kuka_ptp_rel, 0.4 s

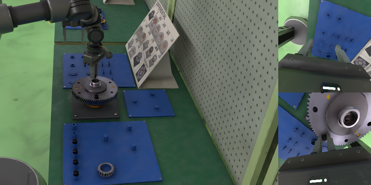R joints 101 -13 -126 78 -54 17 -142, 514 40 103, 0 0 -100, -56 -83 0, 16. L joints 103 46 -113 124 -74 0 79, 431 300 161, 0 0 -100, 100 4 0, 75. Torso joints 782. Base. Camera 396 -1419 987, 19 81 -55, 98 -17 9

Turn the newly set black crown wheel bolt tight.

R: PTP_REL {A1 -1.29, A2 0.68, A3 2.38, A4 -0.91, A5 -2.76, A6 -1.08, A7 10.56}
R: GRIP(9.0)
L: PTP_REL {A1 -0.02, A2 -0.08, A3 0.00, A4 -0.12, A5 0.00, A6 0.05, A7 -0.04}
